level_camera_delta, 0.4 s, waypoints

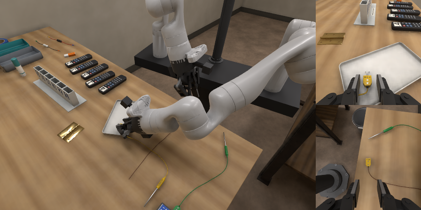R 116 437 501, 32 92 -22, -57 0 -82, 32. L -126 520 440, -66 60 45, 56 0 83, 30. Camera 552, -1 70 72, 100 1 0

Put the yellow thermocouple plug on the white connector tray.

R500500500500500500500 L518436498500500500500
